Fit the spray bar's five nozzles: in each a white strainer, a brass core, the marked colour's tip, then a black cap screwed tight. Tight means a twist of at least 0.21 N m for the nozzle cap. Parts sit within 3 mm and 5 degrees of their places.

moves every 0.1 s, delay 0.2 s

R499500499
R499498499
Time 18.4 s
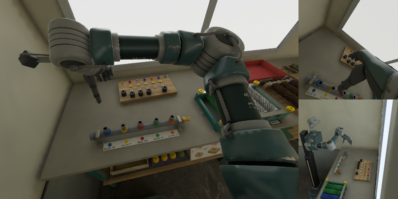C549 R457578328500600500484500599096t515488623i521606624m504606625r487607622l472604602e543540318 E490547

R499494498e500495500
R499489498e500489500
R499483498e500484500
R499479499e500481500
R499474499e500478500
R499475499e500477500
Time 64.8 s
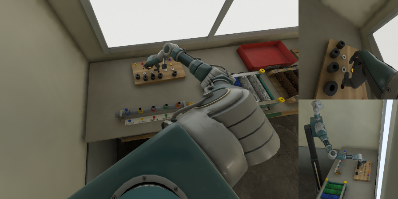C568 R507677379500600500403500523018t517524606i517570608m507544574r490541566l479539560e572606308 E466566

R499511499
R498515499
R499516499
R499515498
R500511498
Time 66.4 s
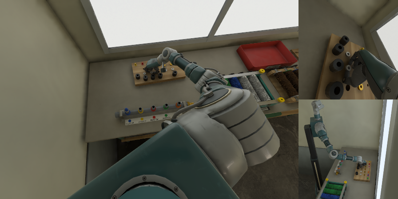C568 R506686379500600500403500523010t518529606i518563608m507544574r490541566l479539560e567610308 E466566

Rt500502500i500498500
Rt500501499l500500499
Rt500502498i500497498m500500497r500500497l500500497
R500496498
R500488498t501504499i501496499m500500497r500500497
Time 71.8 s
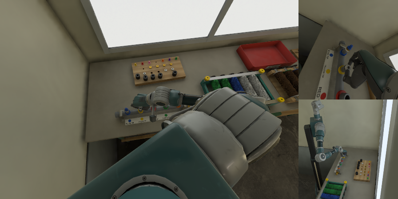C568 R489670304497600501403497524007t518531606i519562608m507545565r490542558l478541552e593608282 E466566

hold
Rt500501500i500496499
Ri500499500
R500500499500501500500t500499500i500501500
Rt500499500
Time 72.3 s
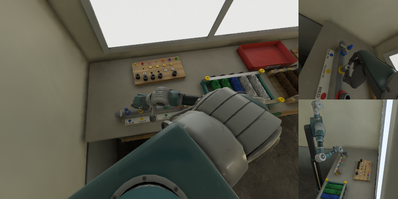C568 R489671304497600501403497524007t518531607i518562608m507545565r490542558l478541552e593608282 E466566

R499500499t500498500i500502499
Rt500497500i500502500
Rt499494500i499506500m500500501r500500501l500499501
Ri499506500m500499505r500498503l500498503
R499497499t499496500m500499507r500497504l500499502
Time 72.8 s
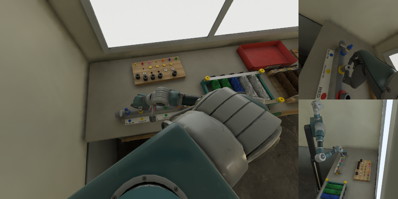C568 R489671304497600501403497524013t518527606i518566608m507545565r490542558l478541552e593608281 E466566

R499490499m500499507r500499505l500500502
R500482499500499500500r500500504l500500502
R500474502m500500502r500501503
R501469508m500500501r500500502l500500502
R503476524500501499500r500500502
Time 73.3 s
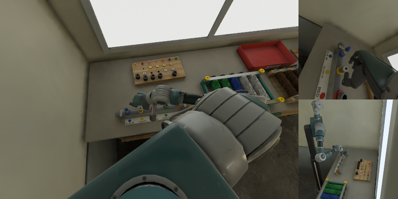C568 R489664304497600501403497524018t517524606i517570607m507543573r490540564l478540556e594605284 E466566

R507487542500502499500l500500502
R509498552500502500500l501499502
R509503554500502500500l501499502e498487518
R509505554500503500500
R509504553500503499500
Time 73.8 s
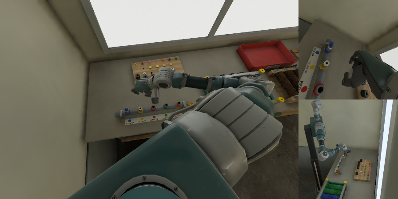C568 R493658326498600500404498526018t517524606i517570607m507543574r490540566l479539559e594597295 E466566

R509504553501503499500
R509505553
R510505553500502500500
R510504553500503500500
R509504552500503499500
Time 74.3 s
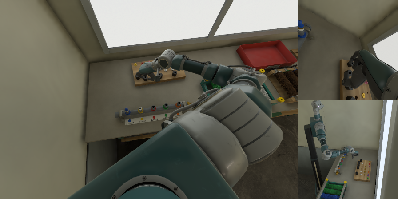C568 R498661355499600500405499530018t517524606i517570607m507543574r490540566l479539559e588597303 E466566

R510505552501503499500
R510508552501503500500
R509512549
R507522538500502499500
R505529525
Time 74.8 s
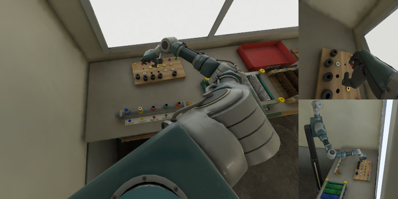C568 R503665383499600500406499535018t517524606i517570607m507543574r490540566l479539559e574601311 E466566

R503527511
R501519502
R501510498
R500503498
hold
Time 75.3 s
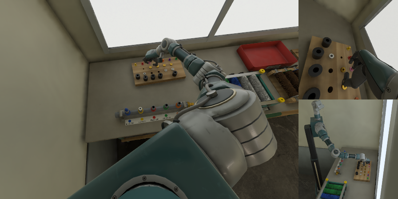C568 R505677390500600500407500536018t517524606i517570607m507543574r490540566l479539559e563605314 E466566

hold
hold
hold
R500498498
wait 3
R499505498
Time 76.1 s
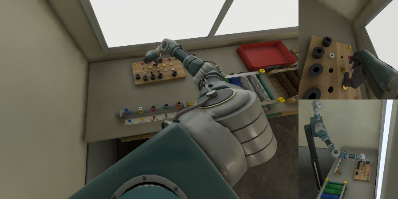C568 R505677390500600500407500536018t517524606i517570607m507543574r490540566l479539559e563605314 E466566

R498511498
R498515499
R499515499
R500514498
R500511498
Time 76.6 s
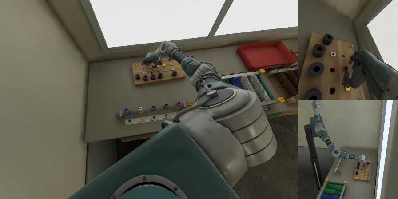C568 R504683391500600500407500536018t517524606i517570607m507543574r490540566l479539559e560607314 E466566

R500505498
hold
R500500498i499500501
hold
Rt500503500i500498501
Rt500505500i500496501
Ri500495500
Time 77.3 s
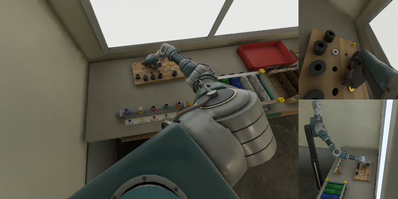C568 R504686391500600500407500536018t517524606i517569607m507543574r490540566l479539559e558608314 E466566

R500500498i500495500
Rt500502500i500495500
Ri500496501
Rt500502500i500496501
Rt500501500i500500501
